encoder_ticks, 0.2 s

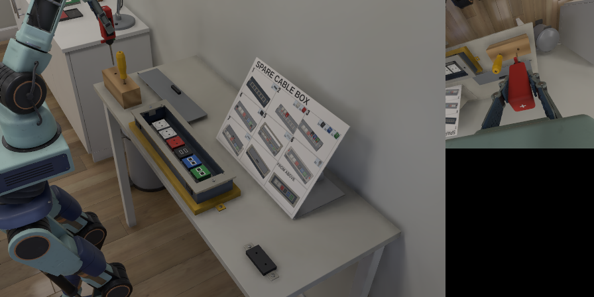R joints -18 38 59 94 -55 69 91, 391 429 270, 34 -1 -94, -2 100 -2, 41. Torso joints 385. Base. Camera -25 -1100 974, 39 67 -64, 87 -50 0
1844,2475,2717,3113,1418,2831,3080,41,385,0,0,2048

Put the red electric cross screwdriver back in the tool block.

1831,2492,2697,3124,1392,2801,3105,32,385,0,0,2048
